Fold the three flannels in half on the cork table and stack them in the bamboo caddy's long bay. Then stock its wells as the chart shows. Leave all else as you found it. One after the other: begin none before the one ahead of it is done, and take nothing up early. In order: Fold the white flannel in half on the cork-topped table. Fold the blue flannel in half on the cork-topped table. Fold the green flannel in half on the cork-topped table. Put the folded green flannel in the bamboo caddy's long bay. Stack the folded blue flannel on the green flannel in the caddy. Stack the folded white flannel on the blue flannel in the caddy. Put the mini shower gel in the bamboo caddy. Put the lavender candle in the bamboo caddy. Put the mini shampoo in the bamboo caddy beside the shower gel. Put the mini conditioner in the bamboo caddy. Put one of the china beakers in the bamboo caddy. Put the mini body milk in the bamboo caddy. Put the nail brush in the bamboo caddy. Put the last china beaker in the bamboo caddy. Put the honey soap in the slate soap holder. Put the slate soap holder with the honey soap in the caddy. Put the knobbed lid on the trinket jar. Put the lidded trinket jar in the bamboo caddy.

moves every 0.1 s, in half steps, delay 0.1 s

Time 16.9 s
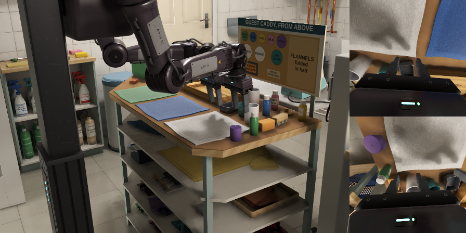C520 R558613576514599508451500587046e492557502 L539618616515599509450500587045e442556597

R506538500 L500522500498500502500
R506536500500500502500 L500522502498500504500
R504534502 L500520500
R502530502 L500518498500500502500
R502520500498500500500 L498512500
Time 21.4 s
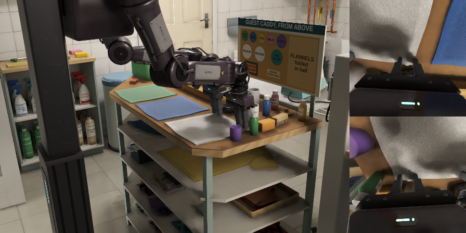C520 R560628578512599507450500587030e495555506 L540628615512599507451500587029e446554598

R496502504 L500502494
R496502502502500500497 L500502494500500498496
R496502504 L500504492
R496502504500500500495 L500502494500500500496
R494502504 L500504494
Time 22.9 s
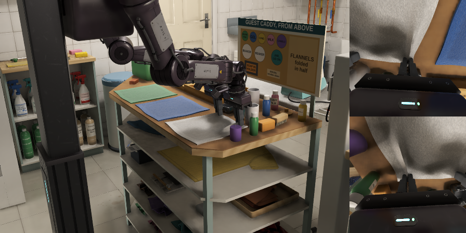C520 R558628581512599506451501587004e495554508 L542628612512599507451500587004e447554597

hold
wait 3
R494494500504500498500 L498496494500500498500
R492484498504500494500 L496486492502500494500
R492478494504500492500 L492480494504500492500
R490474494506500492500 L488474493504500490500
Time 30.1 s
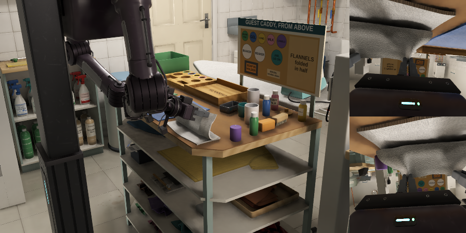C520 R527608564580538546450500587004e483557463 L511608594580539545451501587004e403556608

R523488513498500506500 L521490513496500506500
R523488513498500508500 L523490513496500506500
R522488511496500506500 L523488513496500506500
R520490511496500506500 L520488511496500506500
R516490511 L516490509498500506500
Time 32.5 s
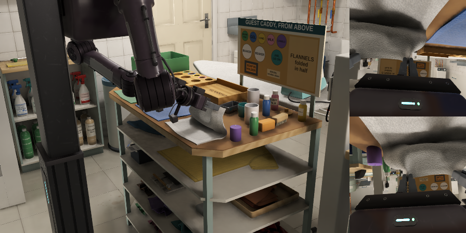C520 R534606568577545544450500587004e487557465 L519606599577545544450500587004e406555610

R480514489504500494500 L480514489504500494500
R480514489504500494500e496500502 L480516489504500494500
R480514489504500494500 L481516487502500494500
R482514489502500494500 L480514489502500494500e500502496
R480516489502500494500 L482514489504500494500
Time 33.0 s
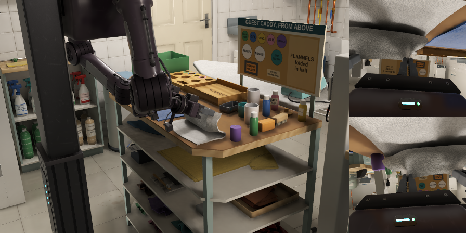C520 R530610565580539546450500587004e484558465 L514610596580540545451500587004e405556608

R482516489 L484516491502500494500
R482518489504500496500 L482518489502500496500
R484520489 L482518489502500496500
R484520491502500496500 L484518491502500496500
R484518493 L486518491502500496500
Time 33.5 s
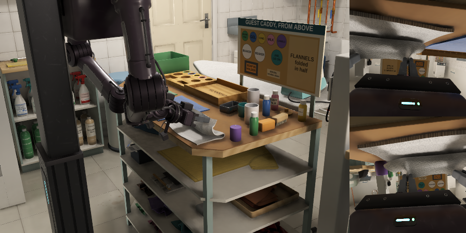C520 R525615563581535547450500587004e481558466 L509615593581535546451500587004e404557604

R484518491502500496500 L486520491
R486520491 L486520491500500496500
R486520491502500498500 L484520491502500496500
R486516491502500498500 L486516491
R488514493502500496500 L488514491502500498500
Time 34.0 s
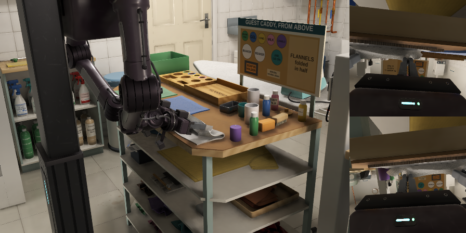C520 R522621561582532547450499587004e477559467 L506621591582532547451500587004e404558600

R492510496 L492510496
R494506496 L494506498
hold
hold
hold
R498498498500500498500 L496498498500500496500
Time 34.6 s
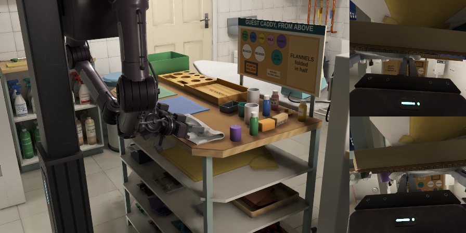C520 R521622560582531548450500587004e476559468 L505622591583531547451500587004e404558599

R496496498502500494500 L496496496502500494500
R492492496507500488500 L492492496506500490500
R490488494511500484500 L490488494511500484500
R488484491513500481500e467502519 L488484493513500479500e498506460
R486482491513502479500e455502522 L488482493513500477500e496506450
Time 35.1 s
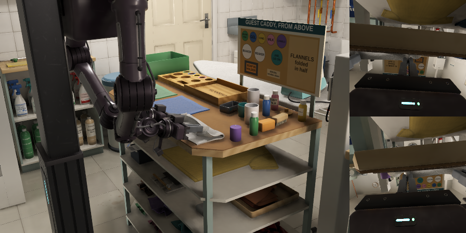C520 R519620559585517549450500587004e472560471 L503620590586518549451500587004e404559593

R484484491513500479500e457502524 L486484491511500478500e498504452
R488486493511500480500e465500524 L488486493509500480500e502504458
R492490496509500486500e473500521 L492490496507500486500e507502472
R494494498504500492500e481500511 L496494498504500492500e511502488
L498496498502500496500
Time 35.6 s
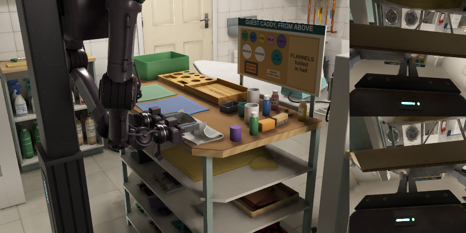C520 R516617558587500550450500587004e463560476 L501617588587501549451501587004e405560585

hold
hold
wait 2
R498498498500500500532 L498500498500500500532
hold
hold
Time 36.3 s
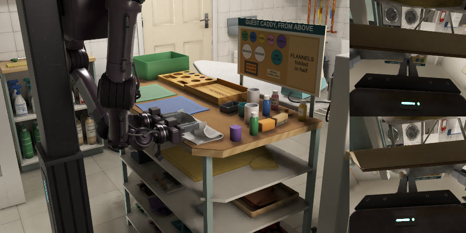C520 R516617558587500550450500587004e463560476 L501617588587500549451500587004e405560584

hold
hold
hold
hold
R500500500
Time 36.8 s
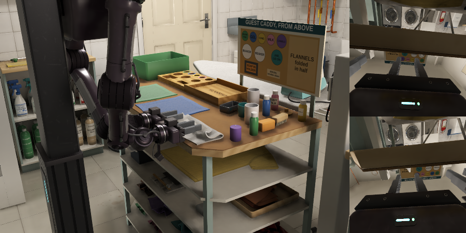C520 R516617558587500550450500587036e463560476 L501617588587500549451501587036e405560584

R490498492500500502500 L488498497500500502500
R475496475498500504500e481492467 L466496493498500506500e462492504
R464496462496500506500e470486453 L448496488496500508500e444486502
R462496458496500508500e470484449 L445494486496500506500e442484499
R462496458496500508500e470482453 L447494486496500506500e446482500
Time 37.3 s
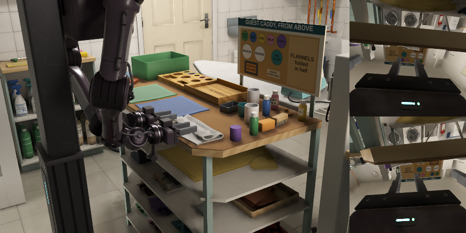C520 R510616551587506550450500587036e458557467 L492616586587506549451500587036e395558585

R464496460496500508500e470478457 L448494488496500508500e446480498
R473496471498500506500e475482467 L462496492498500506500e458482496
R489498485 L482498497
R498500498 L496500498
hold
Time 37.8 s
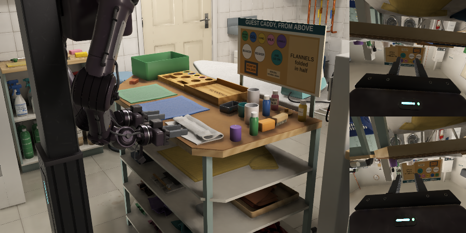C520 R504616545586510550450499587036e453554460 L483615584587510549451500587036e386554584

hold
hold
L500500500
hold
R502500500 L502500500
hold
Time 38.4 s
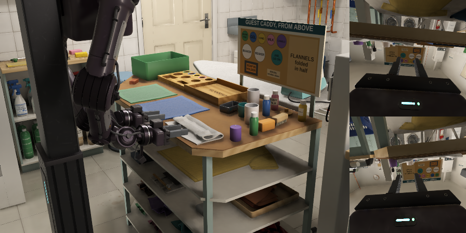C520 R504616545586510550450499587036e453554461 L484616584587510549451500587036e387554584

hold
hold
R500498500498500504500 L500500500498500504500
R504498502496500508503 L504500500496500508503
R508500506491500512500 L510498502491500514500e485492513
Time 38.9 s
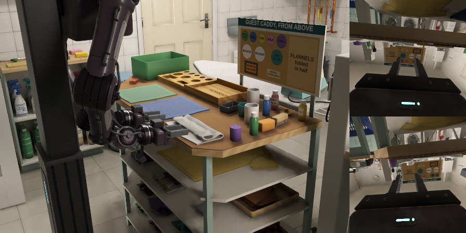C520 R505615545586511549450499587036e453554460 L484616585586512549451500587036e386554585

R512500511489500518507 L516498505489500518507
R513498513487500523500 L520498505487500523500
R515496513485500527503 L520498505485500527505
R515496513483500527500 L520496505485500527500
R515496513483500527503 L520496503485500527503
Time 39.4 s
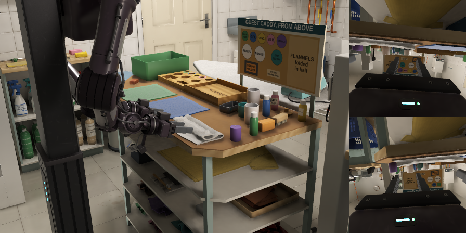C520 R509615548581535546451500587046e458552453 L489615586581536546450500587046e382552592

R515496513485500527500 L520496503483500527500
R515496513485500527504 L520496503483500527504
R513496513485500527500 L520494503485500527500
R513494513483500527503 L518494503485500527503
R514494511483500527500 L518496503485500527500
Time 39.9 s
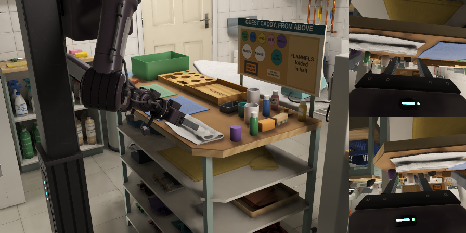C520 R512614552570559540451500587053e460552453 L494614587570559540450500587053e383552594

R514494511485500527504 L518496503483500527503e526512505
R512496511485500527500 L518496503483500527500
R512500511485500527500e514518537 L516498503485502527500
R512502509485502527500e518518541 L514502503485500527500
R510506508485500527500 L512506503485500525500
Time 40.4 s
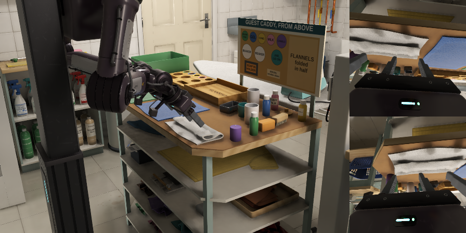C520 R516613555552580529450500587060e462556460 L499613588552581529451500587059e390555594

R510510506485500525500 L512508505485500525500
R510510506485500525500 L510510504485500525500
R510510506485500525500 L512510505485500525500
R512510507485500525500 L512512505487500525500
R512510507485500525500 L512510505487500525500
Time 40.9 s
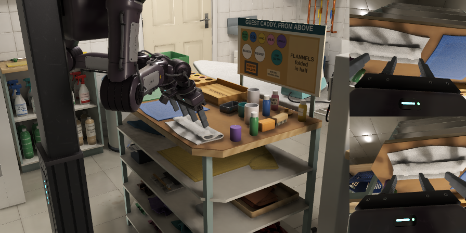C520 R520616557527595515450501587060e469560474 L503616589527595515451500587059e403560588

R510510506487500523500 L510508504485500525500
R508508506489500522500 L510508502487500521500
R506508504489500520500 L508510502489500518500
R504510504491500514500 L504510502491500514500
R502512502496500508500 L502512500496500508500
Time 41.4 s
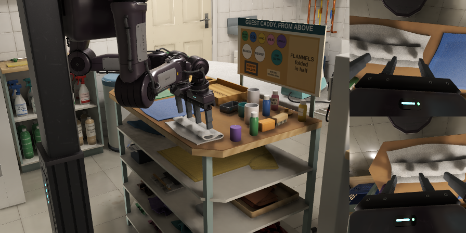C520 R523619559507600504450500587060e475561485 L506619591507600503451500587059e415561584

R498514500498500504500 L500514498
R498514498 L498514498500500502500
R498514498 L498514500
R498514498 L498514500
R500512500 L498512498
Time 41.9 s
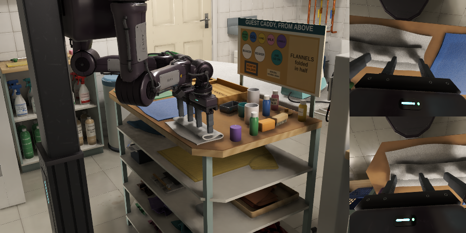C520 R523623560504600502450500587060e473561487 L507623591504600502451500587059e417561582

R500510500 L498510498
R498508498 L498508500
hold
hold
hold
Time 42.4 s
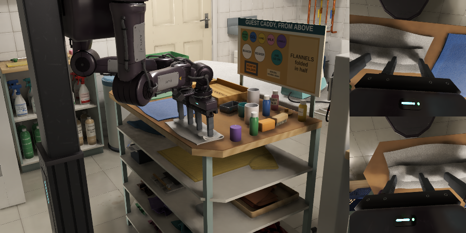C520 R523626560504600502450500587060e471561488 L507626591504600502451500587059e417561581

R496502498 L498502498
L496502498
R492500496 L492500496
R488500493 L486500491
R484500491 L482500489
R482500489 L482500489
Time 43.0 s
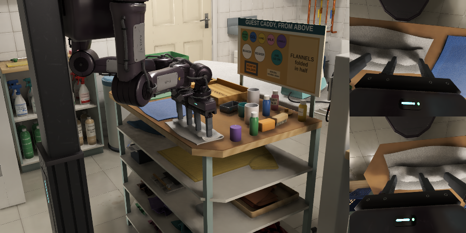C520 R521626559505600502450500587060e470561487 L505626590504600502451500587059e415561581

R482500489 L482500489
R482500489 L482502491
R484500491 L484502491500500500500
R484500491 L484500491
R486500491 L484500491
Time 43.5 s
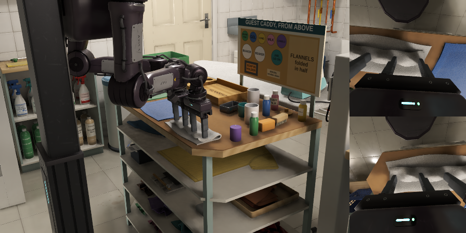C520 R517626556505600502450500587060e469561483 L501626588504600502451500587059e411561581

R486500491 L486500491
R490500494 L490500494
R494500496 L492500496
hold
hold
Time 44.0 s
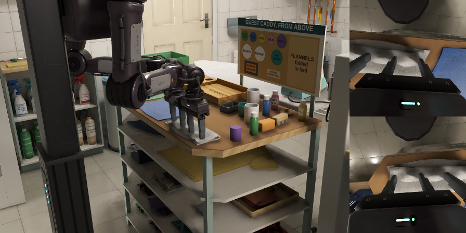C520 R515626555504600502450500587060e468561482 L499626586504600502451500587059e409561581

hold
R498496498 L498496500
R498490498 L498492500
R500484498500498500500 L498484502500504500500
R502480498500492500493 L500480502500508500494
R506482498500486500500 L502482504500514500495
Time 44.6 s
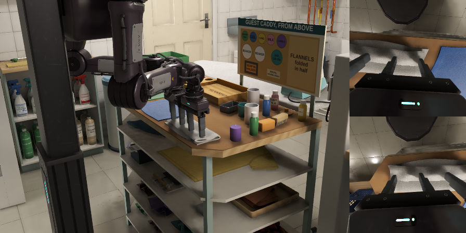C520 R515623555504600502449500586060e469561481 L499623587504600502453500588059e409561582

R506484498500480500490 L502484506500520500490
R506490496498474502500 L502488508500526502500
R506494498498470502495 L502492506500530502485
R506494498498468500500 L502494506500532502500
R506494498500468500495 L502496506500530502489
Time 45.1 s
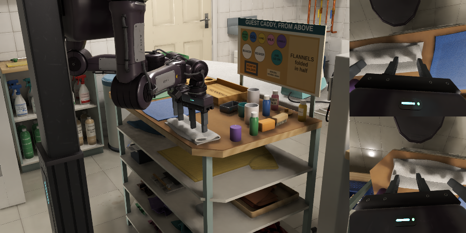C520 R518620555503600502431501572045e472561479 L500620589503600501474500597045e409561584

R506494498500470502500 L502494506500530500500
R506494498498470502495 L502494506500532500495
R506494498498468500500 L502496506500532502500
R508496496498468500495 L502496506500530502495
R506496496500470502500 L502494506500530502500
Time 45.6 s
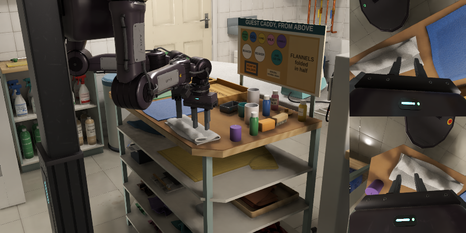C520 R520619554502600501412501548030e472561479 L501619591502600500504500600030e410561583

R506496498500470502495 L502494508500530502495
R506494498498470500500 L500494506500530502500
R506494498498468500495 L500496506500530502495
R506496498498468500500 L502496506500532500500
R506498498500470500497 L502496506500532500497
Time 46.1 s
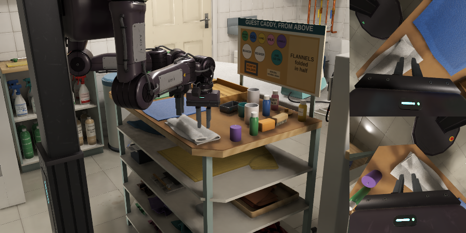C520 R522618554500600500401500517020e472561480 L501618593500600500536500593020e411561583

R506498498500470500500 L502498504500530500500
R504500500500468502496 L504500502500530500497
R504502502500468500500 L504502502500532500500
R502502502500468500497 L504504504500532500497
R504502502500468500500 L504504502500532500500
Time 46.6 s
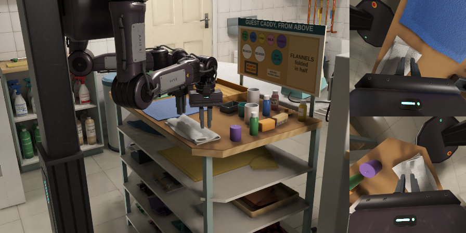C520 R524618554500600499401500487010e472561481 L503619594500600500562501578011e413561582

R504504502500470500500 L504504500500532500500
R504504502500470500500 L502504502500530500500
R504504502500470500497 L502504502500530500496
R502504502500472500500 L502504502500528500500
R502506500500476500500 L502506500500524498500
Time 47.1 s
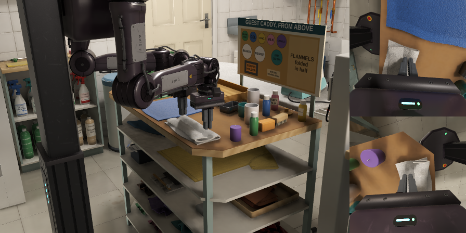C520 R525620555500600499409499459004e472561482 L504620595499600500582501557003e415561582

R500508500500482500500 L502508500500516498500
R500512500500490500500 L500512500500510500500
R500514498 L500514500
R500514498 L498514500500502500500
R498516498 L498514500
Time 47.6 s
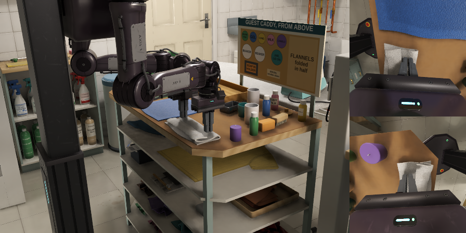C520 R526623555500600499413499451004e472561483 L504624595500600500587501549003e415561583

R498516498 L498516500
R498514500 L498514498
R498510500 L498510498
R498508498502498500497 L498508500
R498506498 L498506498
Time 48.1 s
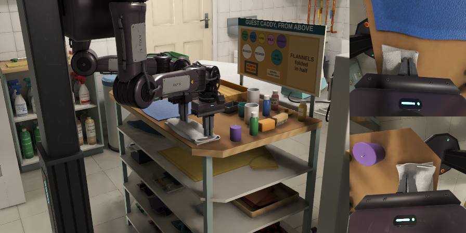C520 R526627555500600500413500451004e472561483 L504627595500600500587500549004e416561583

R498506498500500500500
hold
R500504498500500500505
hold
hold
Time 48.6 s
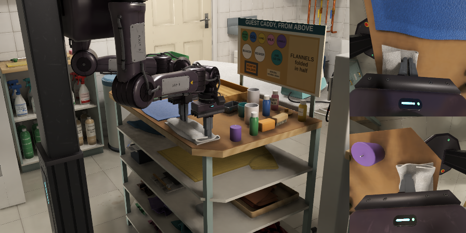C520 R526627555500600500413500450000e472561483 L504627595500600500587500549004e416561584

hold
hold
hold
R500502500496500504510 L498504500498500506508
R498500498494500510518 L498502498494500510516
R496502498 L494502496
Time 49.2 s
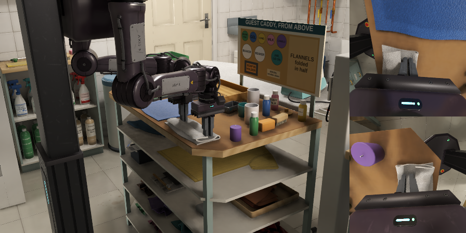C520 R525627555498600498413497450018e473561486 L504627595497600499587503549003e418561582

R494502496500500502508 L492502496498500502524
R490500494500500500500 L490502496
R490500494500500500508 L488502495500500500509
R488502491 L486502493
R490502492498500500509 L488502493500498502508
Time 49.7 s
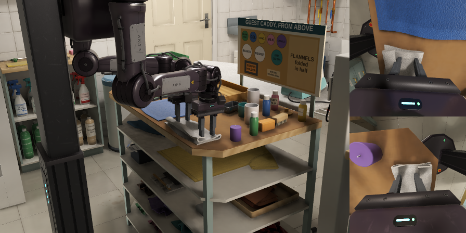C520 R524627555496600498413495451036e471561484 L503627594496600497587505549036e416561581

R488502491498500500500 L488502493500498500500
R490500494500500498508 L488502495502500498509
R488500493 L486502493
R490500494502500500508 L488502493500500500508
R488502493 L488502493500500500500
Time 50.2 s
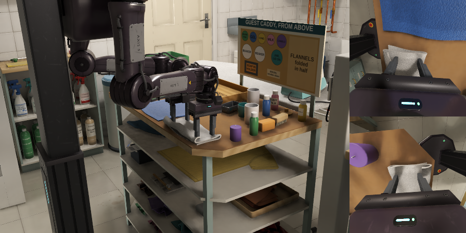C520 R522627553497600497413496451058e470561482 L501627593497600498587504549058e413561582

R490502494500500498500 L490502496
R490502494 L488502493
R488500491 L486502493
L488502493500500500500
hold
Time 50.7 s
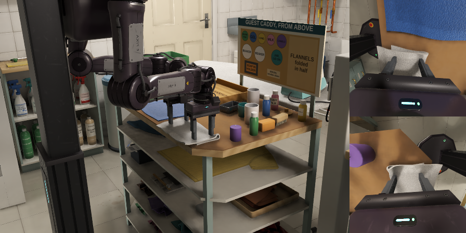C520 R520627552498600498413497451060e469561479 L499627592498600498587503549060e411561582

hold
hold
R496500498502500498500 L496502498502500500500
R496500498504500494500 L496500498504500496500
R498498498507500488500 L496498498507500488500
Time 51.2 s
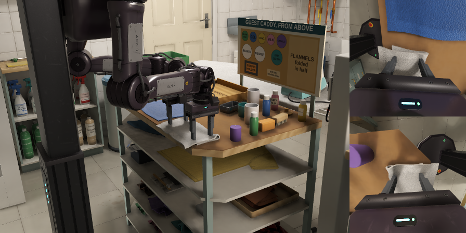C520 R520627552499600499413499451060e469561478 L499627592499600500587501549060e409561583

R500494500509500484500 L496496500509500484500
R500492500511500482500 L498494500509500482500
R502494502511500482500 L502494500509500482500
R506496504509500486500e511496478 L506496502509500486500
R512496507504500490500 L510498504504500490500
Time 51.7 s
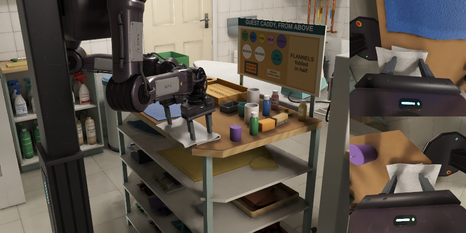C520 R520625552514599507414516451060e472559468 L499625592513599507586485549060e402559592

R512498507502500496500 L512498507
R512500507 L512500507
R512500507 L514500509
R512500507 L512500507
R514500507 L512500507
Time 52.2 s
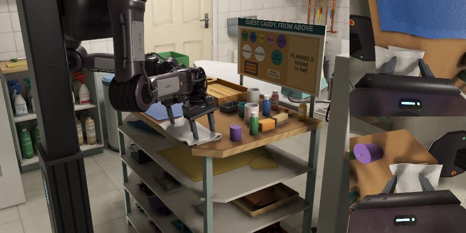C520 R523625554516598509415518451060e473560470 L502625594516598508586482549060e404559592

R514500507 L512500507502500498497
R512500507 L512500509
R510500506 L512500509
R510500506 L512500507
R510500504 L510500504
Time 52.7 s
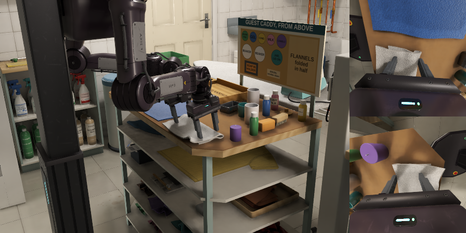C520 R526625556516598509415518451060e474560473 L505625596516598509586481548058e406560592

R508500502 L506500504
R504500502 L504500502
L502500500500500500503
hold
hold
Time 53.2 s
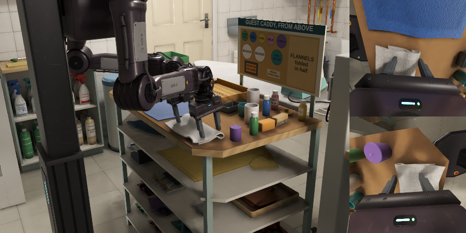C520 R528625557516598509415518451060e474561474 L507625597516598509586482548058e408560592

hold
hold
hold
hold
R500496498500500502500 L496498500500500502500
R498492498498500504500 L496494500498500504500
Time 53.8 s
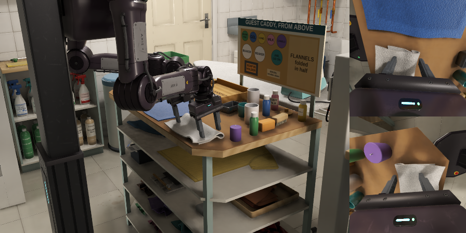C520 R528625557516598509415518451060e474561474 L507625597516598509586482548060e408560592

R496486498494500510500 L496486500494500510500
R496480496491500514500 L494480500491500514500
R498478494491500516500 L494478500491500516500
R498478496491500516500 L494478500491500516500
R496484498493500512500 L494482500493500512500
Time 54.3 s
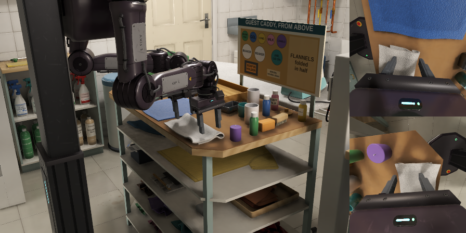C520 R528621556504600502413505450060e473561482 L506621597505600502587495549061e414561583

R496490498496500506500 L496490500496500508500
R498494496 L498494500
hold
R498498498500500500500
R498500500
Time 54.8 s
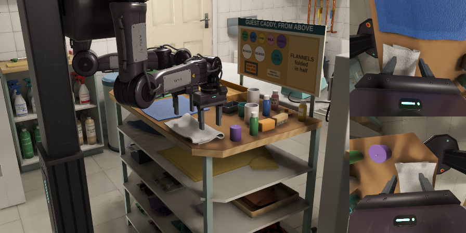C520 R527619555500600500413500451060e473561483 L505619597500600499587501549061e417561582

L498500500
R498500500500500502500 L498502500500500502500
R498502498498500506500 L496502498498500506500
R496504496494500510500 L494504498496500510500
R494506494491500512500 L492506498493500512500
R494508494491500514500 L492508498491500514500
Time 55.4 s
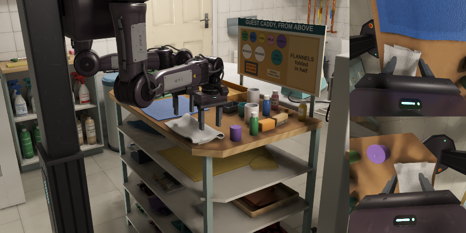C520 R527620555495600496413494451060e473561487 L505620597494600497587506549061e420561580

R492508496493500514500 L490508496491500514500
R494510496494500510500 L490510496494500510500
R496510496496500506500 L494510496496500506500
R498510498 L496510498
R498512498500500502500 L498512500
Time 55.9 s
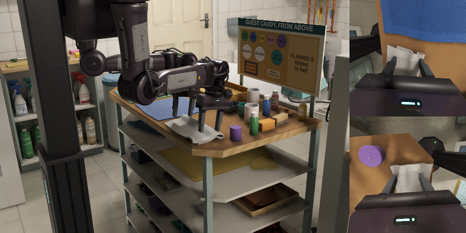C520 R526623554485598491414483451060e474561491 L503623596485598491586518548061e424561579

R498512498 L498512500
R498510500 L496512500
R498510500 L496512500500500502500
R498510498 L498510500
R498508498 L500506500
